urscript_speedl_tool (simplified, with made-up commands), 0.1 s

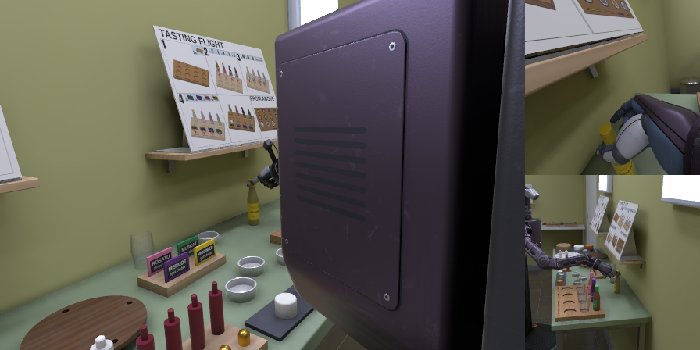R -35 196 985, -81 50 29, 34 0 94, 25, tips 12 13 104, 12 66 105, 5 37 62, -8 34 55, -18 33 50. Base. Camera 1178, -1 18 98, 100 4 0

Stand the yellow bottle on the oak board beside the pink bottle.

speedl(in_tool([0.000, 0.000, 0.000, 0.00, 0.00, 0.00]), a=5)
rq_move(189)
set_thumb([0.000, 0.049, 0.000])
set_index([0.000, -0.048, 0.000])
set_middle([0.000, 0.000, 0.000])
set_ring([0.000, 0.000, 0.000])
set_little([0.000, 0.000, 0.000])
set_base([0.000, 0.000, 0.00])
